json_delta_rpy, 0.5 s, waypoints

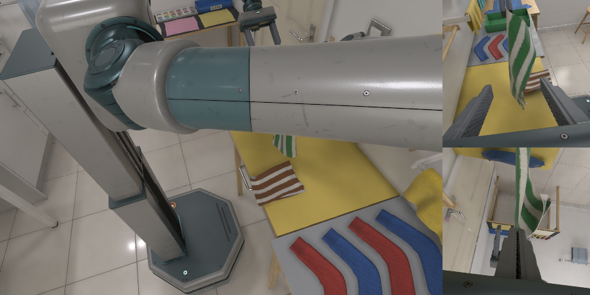R 489 -25 1211, 1 82 -57, -100 1 0, 2. L 491 149 1157, -1 -82 -57, -100 1 0, 80. Base. Camera 132 -585 1641, 12 63 -77, 95 -30 -9

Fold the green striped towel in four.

{"right": {"position": {"x": 0.2, "y": 0.0, "z": -0.1}, "rotation": {"roll": 0.0, "pitch": 0.1, "yaw": 0.0}, "grip": 0.00}, "left": {"position": {"x": 0.5, "y": -0.5, "z": -0.2}}, "base": {"forward": 0.0, "left": 0.3, "turn_left": 0.0}}
